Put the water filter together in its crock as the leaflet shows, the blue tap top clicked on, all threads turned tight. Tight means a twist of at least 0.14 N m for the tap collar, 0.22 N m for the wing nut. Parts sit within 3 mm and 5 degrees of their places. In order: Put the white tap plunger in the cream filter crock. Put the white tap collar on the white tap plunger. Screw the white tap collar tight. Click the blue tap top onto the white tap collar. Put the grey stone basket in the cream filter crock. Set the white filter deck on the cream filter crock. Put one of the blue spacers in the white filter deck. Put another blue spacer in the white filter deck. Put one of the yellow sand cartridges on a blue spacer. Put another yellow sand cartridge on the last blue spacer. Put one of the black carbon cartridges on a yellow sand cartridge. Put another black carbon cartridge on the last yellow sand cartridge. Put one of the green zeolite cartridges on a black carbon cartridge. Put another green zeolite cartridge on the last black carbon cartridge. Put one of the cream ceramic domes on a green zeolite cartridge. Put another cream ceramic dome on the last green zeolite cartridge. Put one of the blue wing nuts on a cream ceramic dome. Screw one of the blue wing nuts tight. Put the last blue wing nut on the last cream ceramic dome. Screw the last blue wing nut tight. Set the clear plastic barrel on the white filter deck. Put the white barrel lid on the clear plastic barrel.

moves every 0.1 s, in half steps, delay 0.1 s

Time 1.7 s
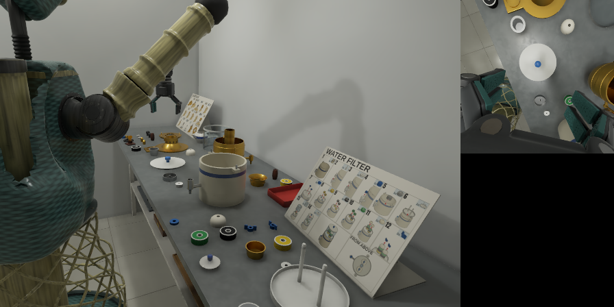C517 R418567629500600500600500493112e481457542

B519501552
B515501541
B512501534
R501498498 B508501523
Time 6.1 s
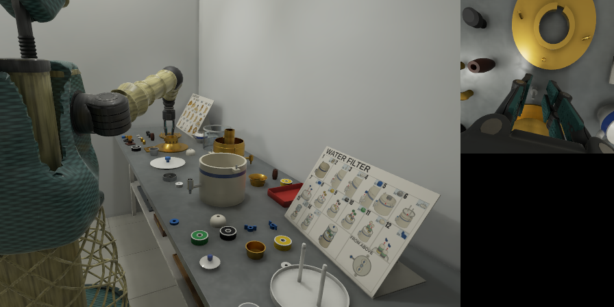C517 R406623741500600500599500512030e430525630

R498516499
hold
hold
R500500500500500500470
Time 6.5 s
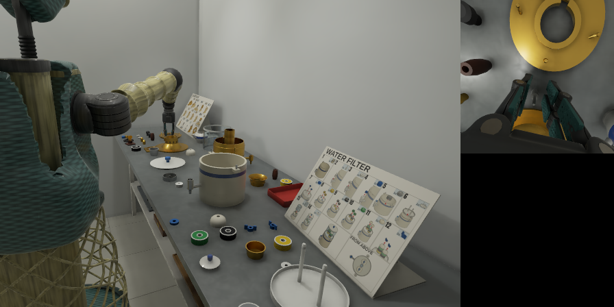C517 R406625741500600500599500512030e430526630

hold
hold
R498498499
hold
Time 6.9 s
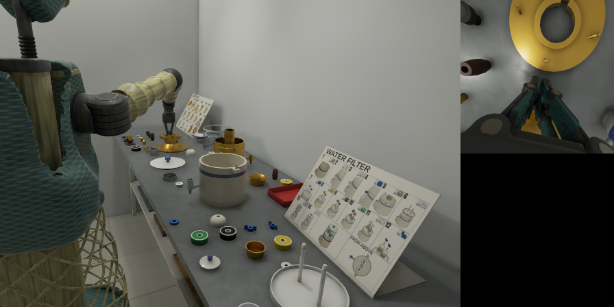C517 R406625741500600500599500512005e430527630

hold
hold
R500474497
R499448494
R499420479500494500500
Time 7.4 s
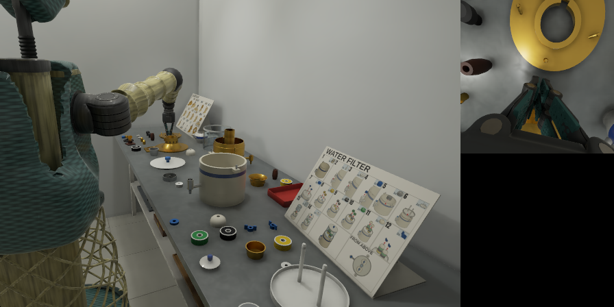C517 R406622741500600500599500512005e431522629

R501410459500488500500e544420469
R502412439500484500500e559414461
R501424420498478499500e565414450
R500438409497476500500
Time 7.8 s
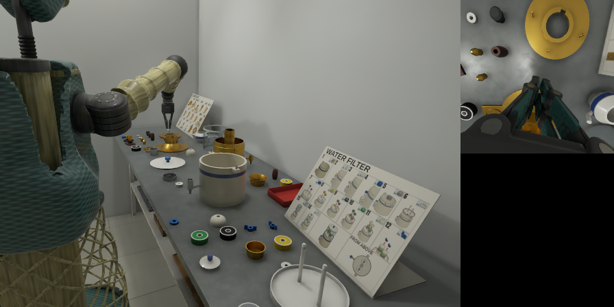C517 R407604731500600501598499521005e443504621

R500448401497476500500
R501458396497476500500
R502466395497476500500e567448439
R503472393497476500500e567456439
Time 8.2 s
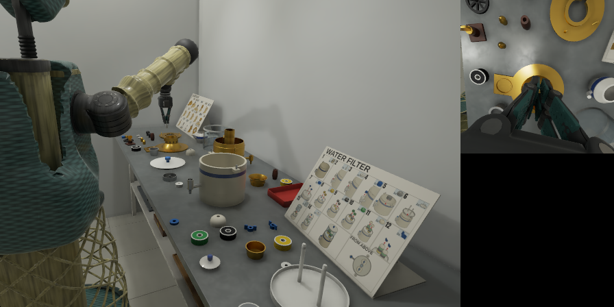C517 R407594709500600501592499538005e457489607

R503478393497476500500e561462439
R500482391497476500500e557466438
R501486389498476499500e557472438
R503488390498476499500e556476440
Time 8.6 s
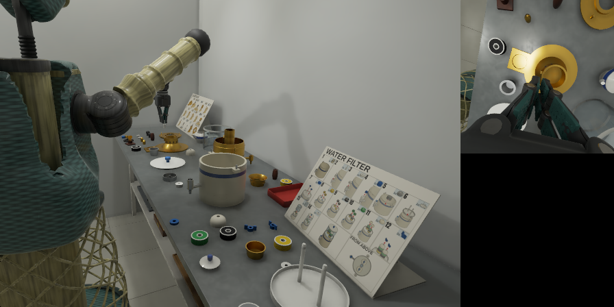C517 R407590686500600501584499554005e470481594

R502492392497476500500e551482441
R501496389497476500500e551488441
R501500389497476500500e550492443
R501502389498476499500e549496444
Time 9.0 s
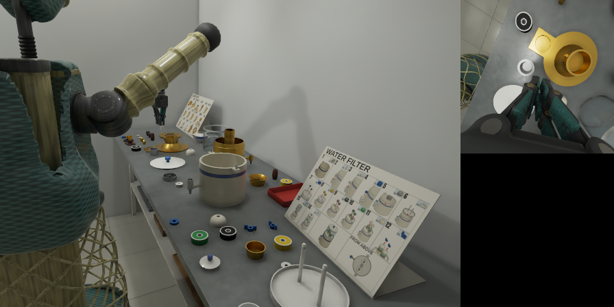C517 R408589662500600501573499568005e482478580

R503508390498476499500
R503516393497478500500
R502520400497482500500e539510457
R502524423498488499500e529512472
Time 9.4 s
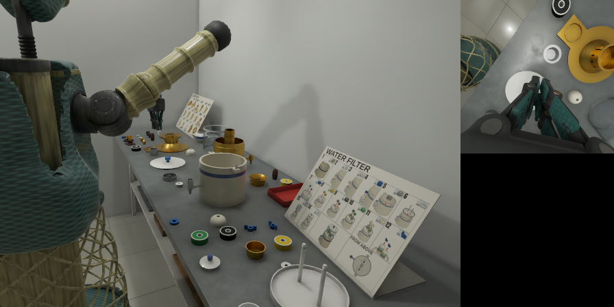C517 R408591639500600501561500579005e491478569

R500524453498494499500
R499516479
R498506493
hold
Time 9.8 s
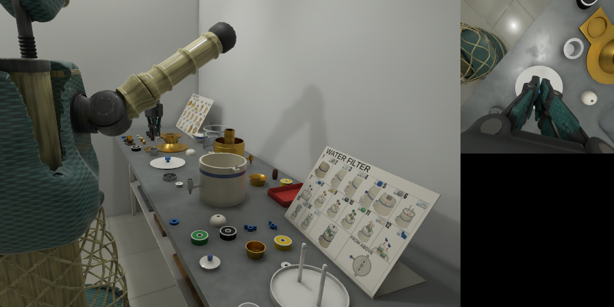C517 R408595630500600500557500582005e493479568

hold
hold
hold
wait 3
B498500497
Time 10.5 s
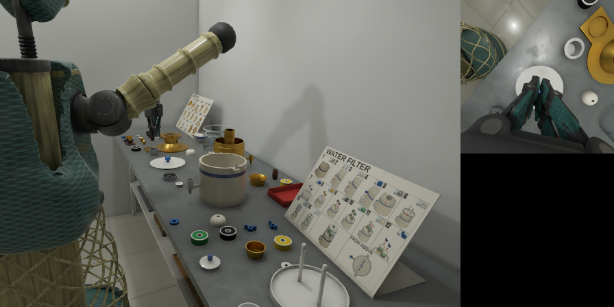C517 R408595630500600500557500582005e493479568

B490500487
R498498499 B479501472
R501496493 B469501458
B460502447
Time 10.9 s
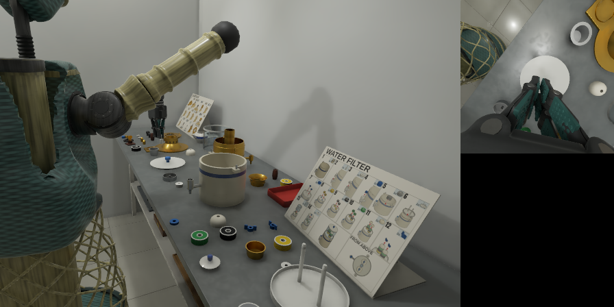C517 R420595617500600500563500577005e499479548

R500498497 B452503437
R501496496 B447503431
B445504429
B444504427
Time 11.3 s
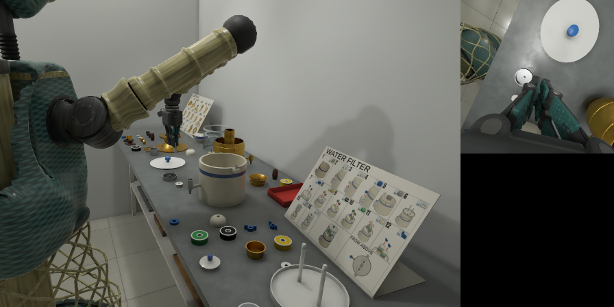C517 R446595577500600500578500563005e509479493

R498498499 B446503432
B451503439
B459502447
B468501459
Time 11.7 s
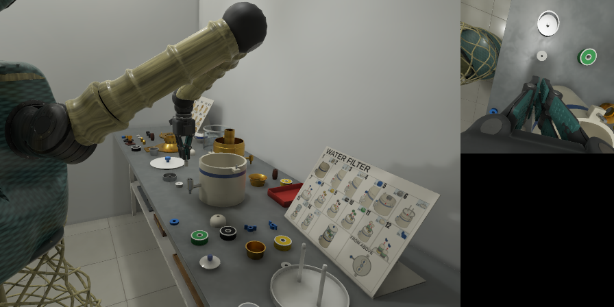C517 R461595536500600501588500547005e508479442

R498502506 B478501472
B489501486
R498502509
hold
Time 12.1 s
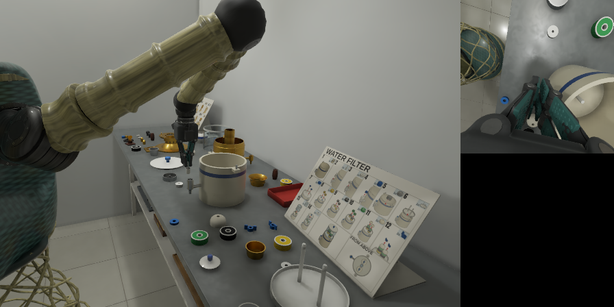C517 R464595525500600500590500543005e506479428

R499500502
hold
hold
hold
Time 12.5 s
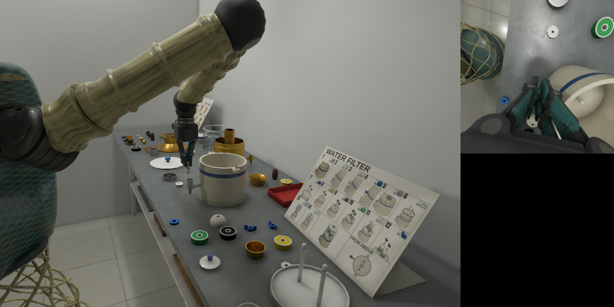C517 R464595525500600500591500542005e506479428

R505506494 B500500500
R510512485
R510514482
R509514486
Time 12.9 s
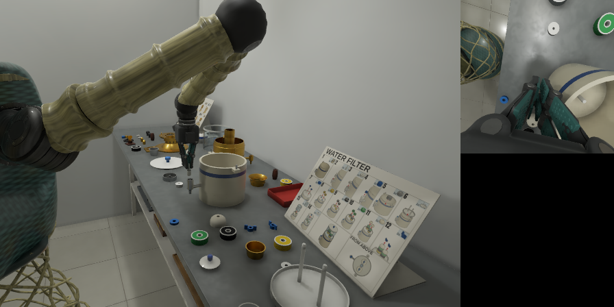C517 R465597522500600500590500543005e507480426

R506516492
R503518497
R500520500
R499522502
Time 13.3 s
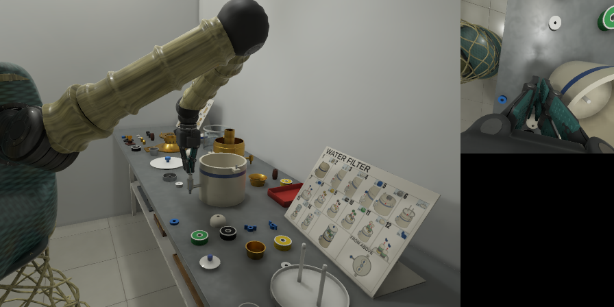C517 R466601521500600500590500543005e508482427

R497526500e505512512
R498526499
R500516500
hold
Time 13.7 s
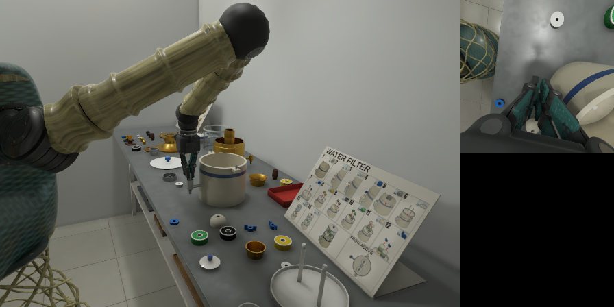C517 R466606521500600500590500543005e508483429

hold
R500502500500500500516
hold
hold
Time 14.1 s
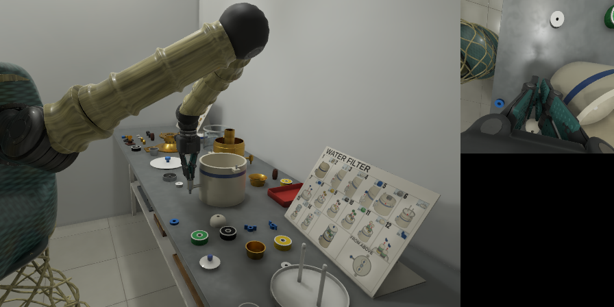C517 R466606521500600500590500543021e508483429

hold
R498486499
R498466499
R495454506
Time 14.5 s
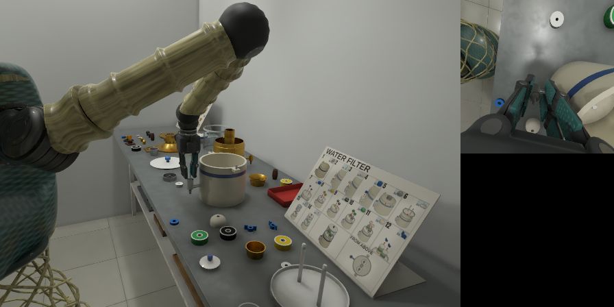C517 R466603521500600500591500542022e508482427

R489456517500498500500e493486499
R483470530500492500521
R478488539500482500500
R473504545500472500500
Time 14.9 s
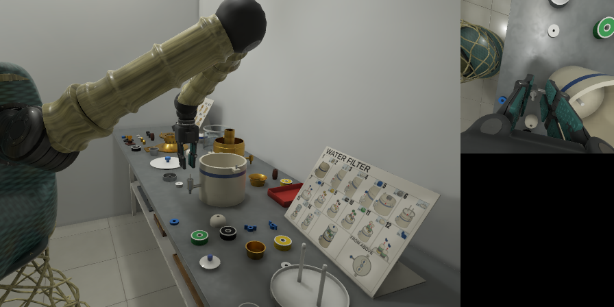C517 R463596527500600500587500548042e506479431

R470512548500466500500
R473516548500464500500e496510561
R473518545500464500500e497514560
R473520545502464501500
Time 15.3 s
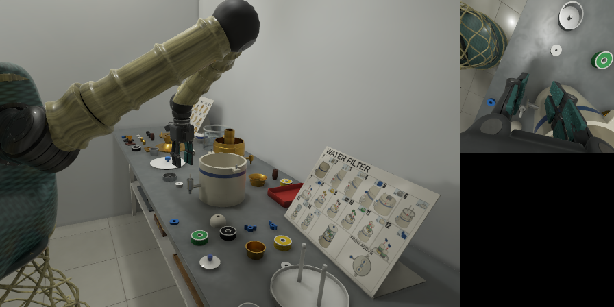C517 R457599537501600499572500570043e504480445

R473522545502464501500
R474524546502464501500
R474526544500466500500
R475528542500464500500e492522556
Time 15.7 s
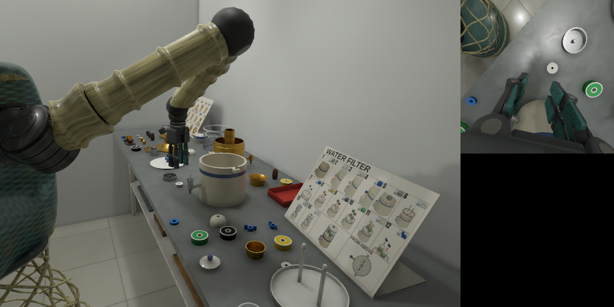C517 R451606548500600499548501588043e501483459

R475530542502464501500e496528551
R478532539503466500500e493526549
R479536535503466500500e492526548
R483536530502472501500e494526542
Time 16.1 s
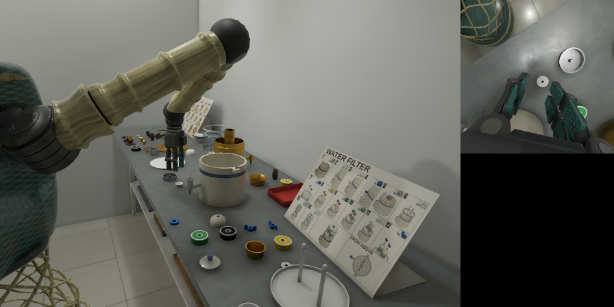C517 R446613556500600500523500597043e500488470

R488534521500482500500e496522533
R494526510500490500500
R496512505
hold
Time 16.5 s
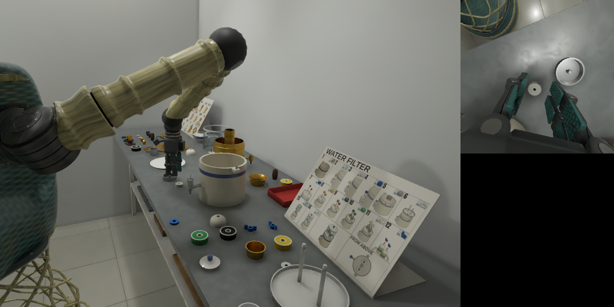C517 R445618558500600499517501599043e499492475

hold
hold
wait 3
R500498497
hold
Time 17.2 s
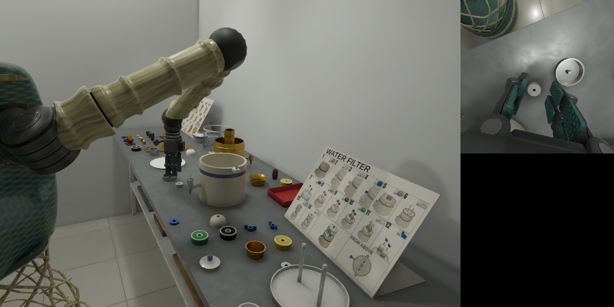C517 R445617558500600500517500599043e499492475

R500500500
hold
R503502500
R518508497
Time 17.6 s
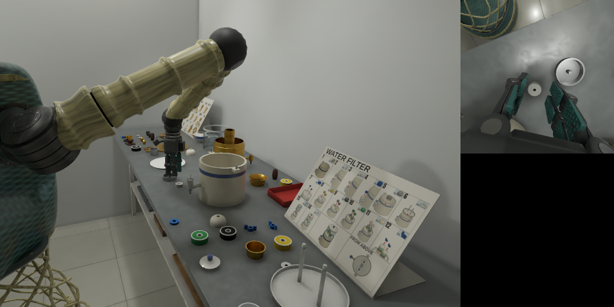C517 R446618558500600500517500599043e499492475

R534518494
R531536494
R518550497e509526508
R506550499e504528517
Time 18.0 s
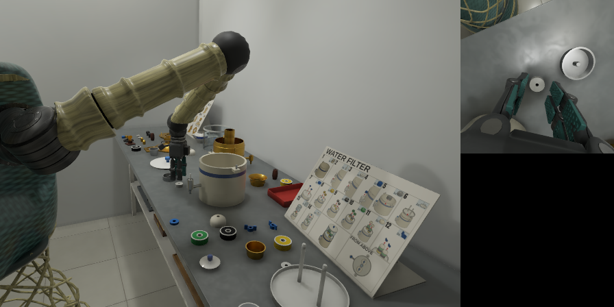C517 R451625557500600500517500599043e501496475

R500542500e502522517
R499524502
hold
R498500499
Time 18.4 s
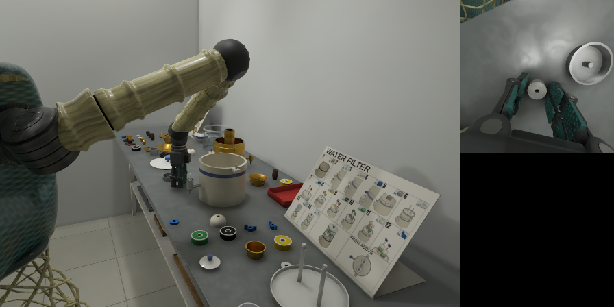C517 R452631557500600500517500599043e502499477

R498498499501500498460
R500500500501500498460
R500500500500500500460
hold
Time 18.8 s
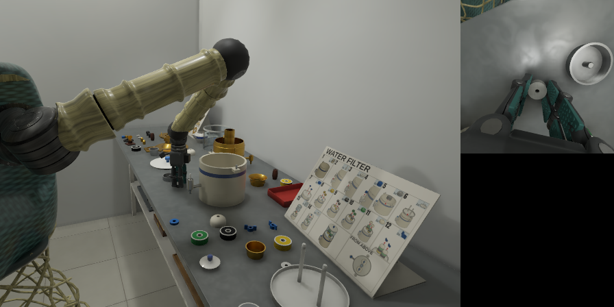C517 R452631557500600500517500599031e501499477

R500500500
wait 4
R500476500
R498452499500498500500
R499432494500490500500e507474464
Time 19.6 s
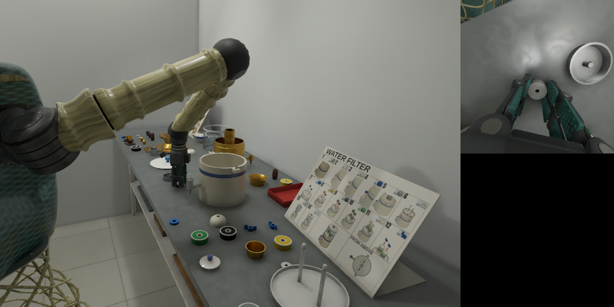C517 R452628557500600500517500599031e501496475

R502422488500478500500e511474452
R507422482500470500500e511472446
R509424476500466500500e513480443
R509428471498464499500
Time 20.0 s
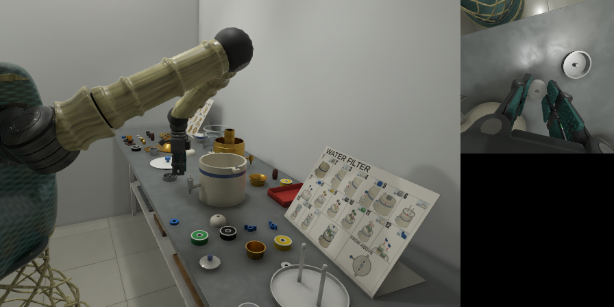C517 R453611554500600501500499600030e504491463

R511432465497462500500
R515438457497462500500
R517442452498464499500e520498426
R518446447498464499500
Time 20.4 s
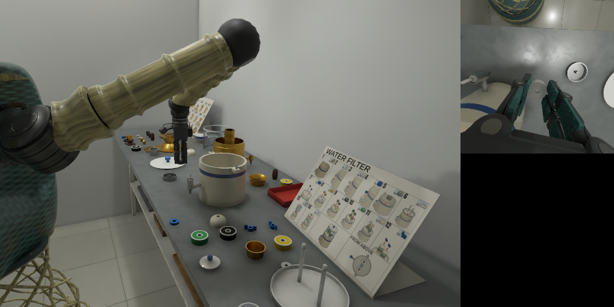C517 R455597546500600500472500596030e508488448

R519452443498464499500
R520460439498464499500
R523466435499462502500
R524476431497462500500e523536413
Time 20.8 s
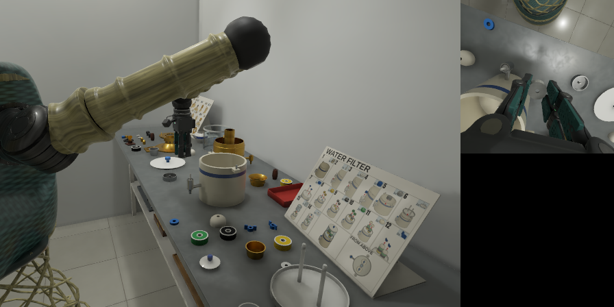C517 R460587533500600501447500585030e512491430

R525488430498464499500
R524506434498466499500
R520520441498470499500
R513532459498478499500
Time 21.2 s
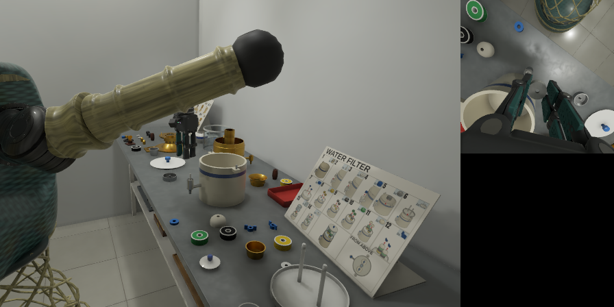C517 R465587517500600501425499566030e517501412

R508538478497488500500
R504526493
R498508499
R497498500501500498500
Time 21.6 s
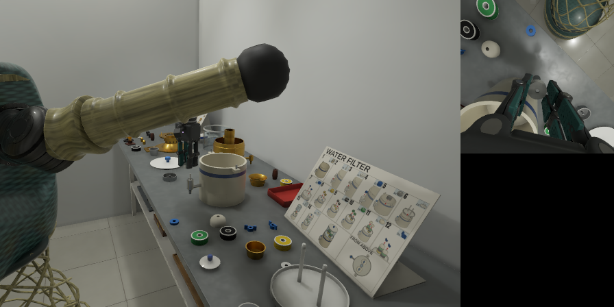C517 R467592515500600500421500562030e518504410

hold
hold
R502518504
R506536508
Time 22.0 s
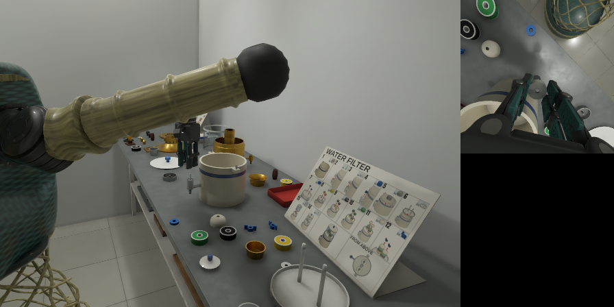C517 R467592515500600500421500562030e518504411

R508542512
R507538511e506512518
R503528505e505512509
R502522501e503510505
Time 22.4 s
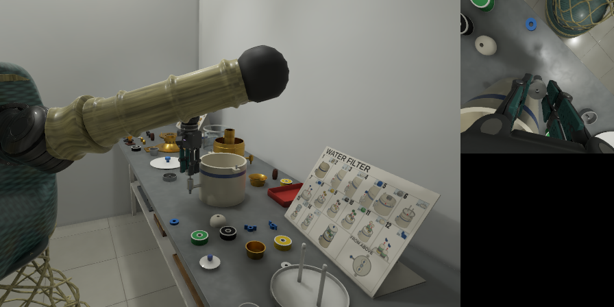C517 R468601517500600500421500562031e519506415

R498518499
R497518500
R499520502
R499518502
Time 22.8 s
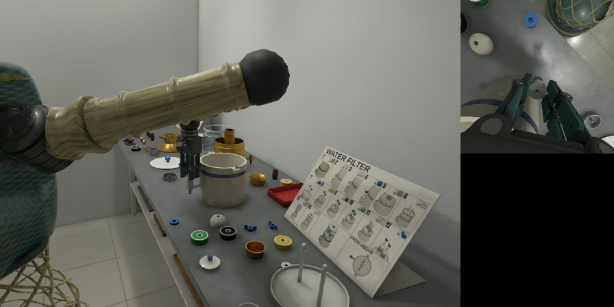C517 R468605517500600500421500562031e519507416

hold
R500514500
hold
hold
R500514500499514502500
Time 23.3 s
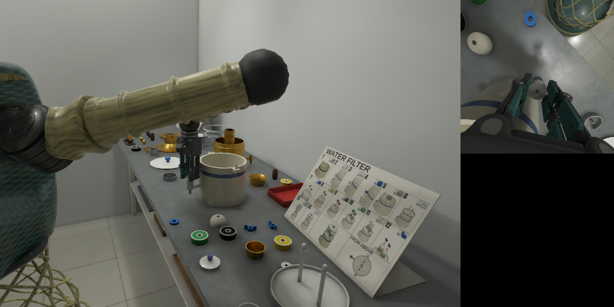C517 R468605517501600500421500562030e519507416

R500514500499536502500
R500514500500564500500e501502506
R500514500500588500500e502500501
R500514500502600501500e499498504
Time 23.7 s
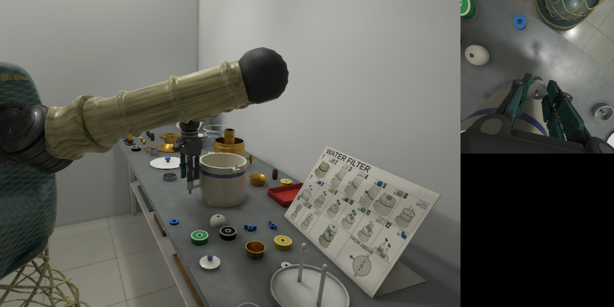C517 R468605517501600500447500585030e519506416

R500514500502604501500e496496507
R500514500502604501500e498498506
R500514500502604501500e498498506
R500512500502604501500e498494506
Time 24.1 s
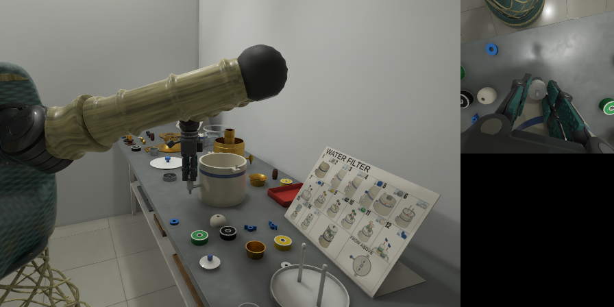C517 R468606517501600500521500598030e518504417

R500512500502604501500e496494507
R500512500502604501500e497494503
R500512500502604501500e496492505
R500512500502604501500e496492507
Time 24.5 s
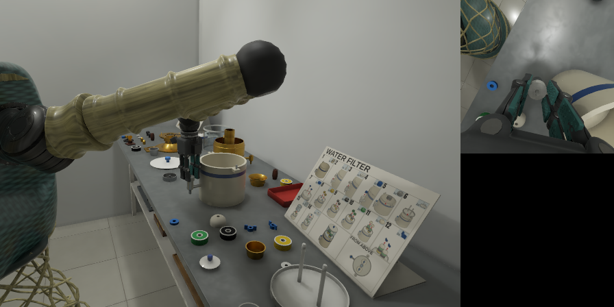C517 R468606517500600500583500556030e517502417

R500512500500604500500e498490506
R500512500500604500500e496492507
R500512500502604501500e496492505
R500512500502604501500e496490507
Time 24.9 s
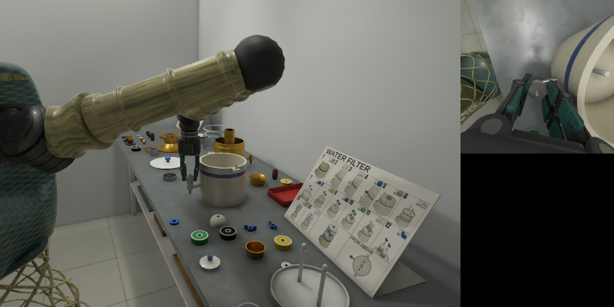C517 R468606517501600500598499482030e516499418

R500512500502604501500e495488509
R499512502500604503500e495490509
R499512502500604503500e495490509
R499512502502604501500e495490506
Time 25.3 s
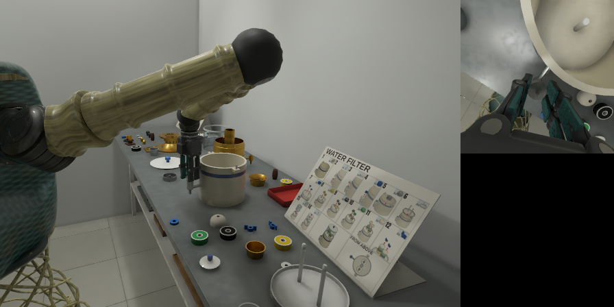C517 R468606517500600500558500419030e515495420

R499512502502604501500e495488506
R499512502502606501500e495490509
R499512502502602501500e494486508
R499510502502602501500e492484509
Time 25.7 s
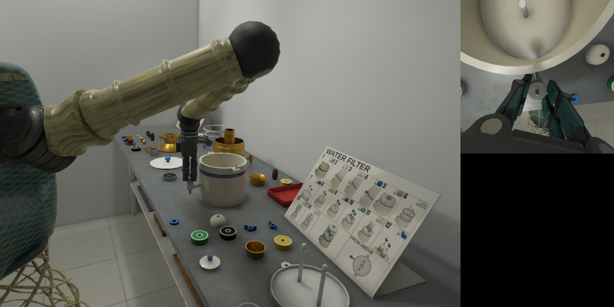C517 R468606517500600500485500401030e513492421

R497510500502596501500e492484509
R497510500502580501500e494488508
R499510502502550501500e496494505
Re500500503
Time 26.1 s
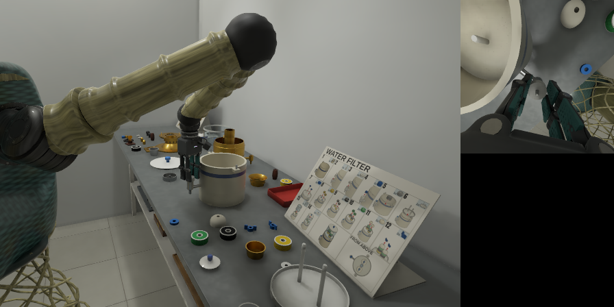C517 R468606517500600500428500431030e511488422

hold
hold
R499510502500500500510
R499510502500500500508
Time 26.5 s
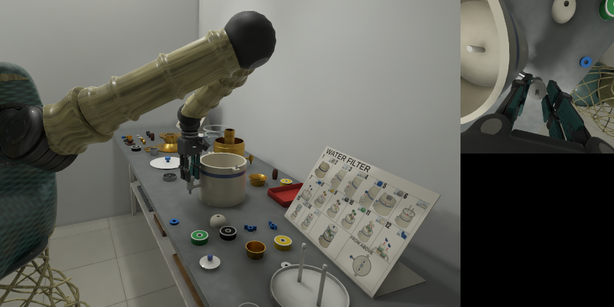C517 R468606517500600500427500432030e511488422

hold
hold
hold
R498500499501488498500
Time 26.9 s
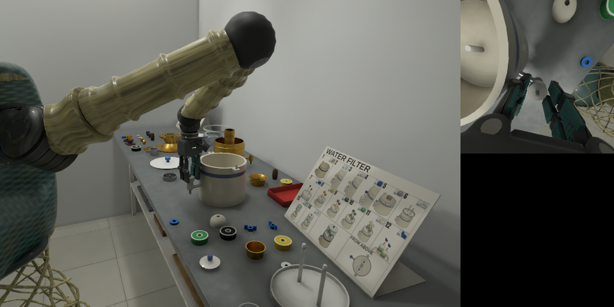C517 R468607517500600499427500432038e511488423

R498498499501470498500e506508490
R498498499500438500500
R500500500499412502500e511522491
R499500502500398500500
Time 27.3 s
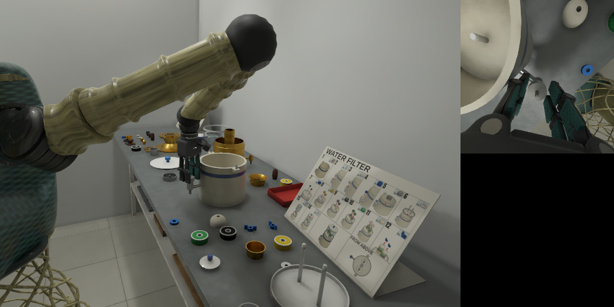C517 R468607517500600500453500412038e513491421

R499500502500396500500e511522493
R500498500500396500500e509520492
R500500500500396500500e509520492
R498500499498396499500e508520496
